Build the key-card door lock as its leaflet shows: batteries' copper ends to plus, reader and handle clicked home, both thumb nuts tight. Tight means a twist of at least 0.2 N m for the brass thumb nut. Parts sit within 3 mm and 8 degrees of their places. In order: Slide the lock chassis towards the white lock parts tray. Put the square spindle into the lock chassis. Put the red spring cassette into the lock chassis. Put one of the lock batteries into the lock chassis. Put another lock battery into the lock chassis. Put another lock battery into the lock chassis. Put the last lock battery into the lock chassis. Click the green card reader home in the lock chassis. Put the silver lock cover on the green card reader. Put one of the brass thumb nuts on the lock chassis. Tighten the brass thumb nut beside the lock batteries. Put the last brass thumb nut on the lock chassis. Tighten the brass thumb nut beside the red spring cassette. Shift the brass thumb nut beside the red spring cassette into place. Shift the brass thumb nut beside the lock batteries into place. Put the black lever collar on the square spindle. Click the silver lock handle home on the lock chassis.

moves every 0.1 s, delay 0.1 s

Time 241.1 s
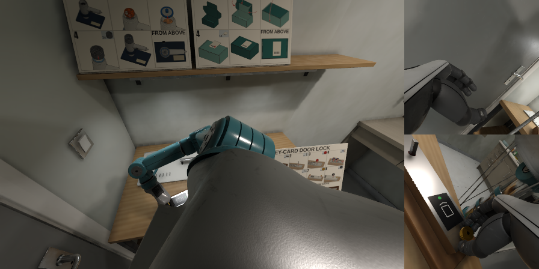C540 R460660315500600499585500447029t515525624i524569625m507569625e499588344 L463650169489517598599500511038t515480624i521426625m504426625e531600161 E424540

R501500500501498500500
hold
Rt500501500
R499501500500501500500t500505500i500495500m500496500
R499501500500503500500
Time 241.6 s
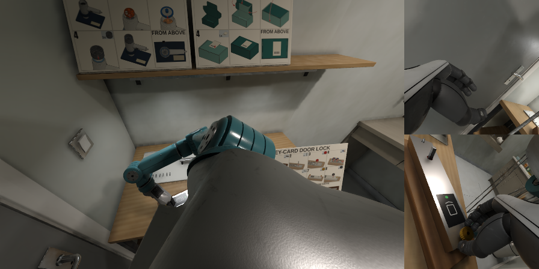C540 R460660315500600500585500447025t515527624i524567625m507568625e499588344 L463650169489517598599500511038t515480624i521426625m504426625e531600161 E424540

R500500500500508500500t500505500i500495500
R500499500500516500500t500501500i500499500m500501500
R500500500500529500500t501504499i499498499m499499500
R500500500500544500500t501506498i499497499m499498499
R500500500500553500500
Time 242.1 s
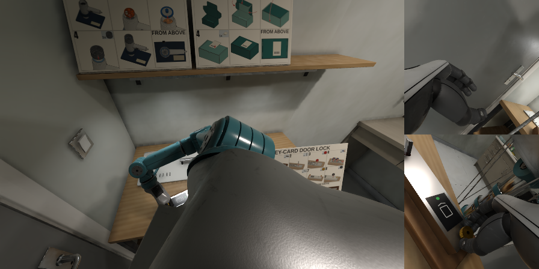C540 R460660315500600501548500412020t514530624i524565625m506565624e506587347 L463650169489517598599500511038t515480624i521426625m504426625e531600161 E424540

R500500501499556500500t501507498i500495499m500497499
R501500501499556501500t502508498
R501500500500557501500t503509498i499494499m500497500
R501500500500555500500t503511497i499494498m500497499
R501500500500551500500t504512497i499493498m500497499
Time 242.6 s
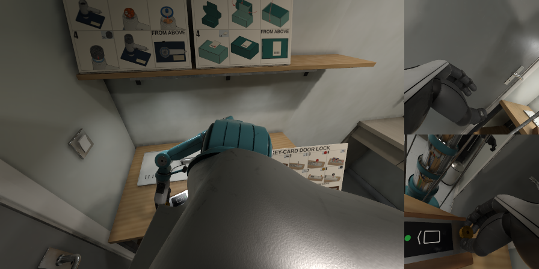C540 R460660315501600500461501408017t514531624i524564625m506562624e527578352 L462650169489517598599501511038t515480624i521426625m504426625e531600161 E424540

R500500499500547501500t504514496i499492497m500496498e531491497
R500500497499546502500i498492498e542514477
R500499497499547501500i498492498e551534455
R501499498500550501500t504515496m500498500e550543437
R500500499501553500500e540543430
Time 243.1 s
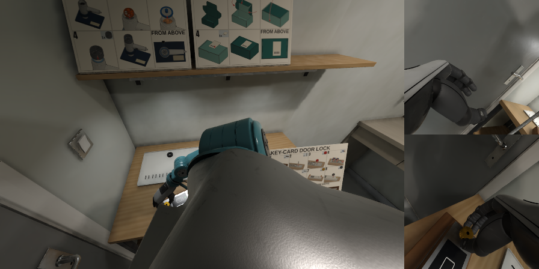C540 R460661315500600499402500478017t513531624i524563625m506562624e548586337 L462651169489518598599501511038t515480624i521426625m504426625e531600161 E424540

R500500499501555500500t506516495e527540426
R500500499501555501500
R500499499501542501500t506515496m500497499e504532425
R499499499501521500500
hold
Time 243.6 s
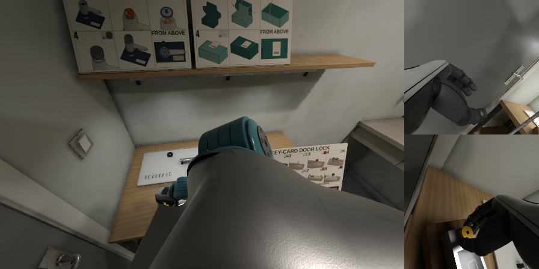C540 R461660315500600500410500544017t514531624i524563625m506562624e555602305 L462650169489517598599500511038t515480624i521426625m504426625e531600162 E424540

hold
Rt505513497i499493498m500498499
R498499499500497500500t503509498i499495499m500499499
R498499499500490500500t501503500i500499500m500499500
R498499499500480500500t500499500i500501500m500501500
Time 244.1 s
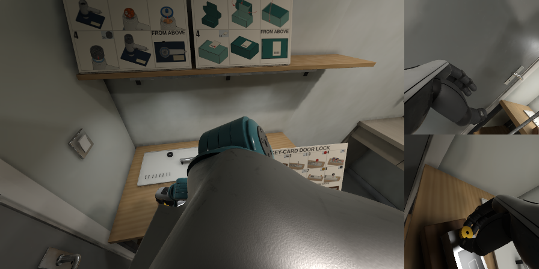C540 R461660315500600500408500539018t514530624i524564626m506561624e555601307 L462650169489517598599500511038t515480624i521426625m504426625e531600161 E424540

R498499498500465500500m500502500e496473561
R499500499500453500500t500499499i500502500m500503500e485461578
R499500500500449500500t500499499i500503500m500503500e473456578
R499500499500449500500t499497499i500504500m500503500e458453573
R499499500499452500500e448454562
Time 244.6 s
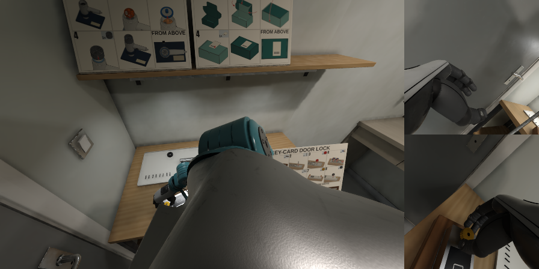C540 R460660314500600500407500463026t515525624i524567625m506565624e545583342 L462651169489517598599501511038t515480624i521426625m504426625e531600161 E424540

R500500503500456500500
R500500505500459500500
R500500502500454499500t501500501m500501501
R500499499499447499500m500502501
R500499497499443500500
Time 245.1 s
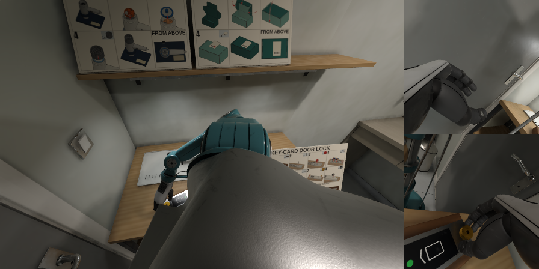C540 R460660315500600501464501407029t514524624i524569625m506568625e525577353 L462651169489517598599501511038t515480624i521426625m504426625e531600161 E424540

R500500498499442500500
R500500498500441499500m500501500
R500500499501441499500
R500500499501442499500e456509489
R500501499501444499500
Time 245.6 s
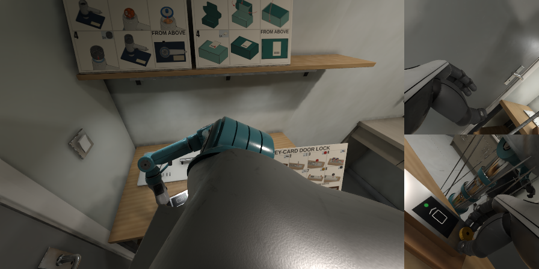C540 R460660314499600499562500422029t515524625i524569625m506569625e505586347 L463651169489518598599500511038t515480624i521426625m504426625e531600161 E424540

R499501500501460499500
R500501500501482499500
R500500500
R500500500
hold
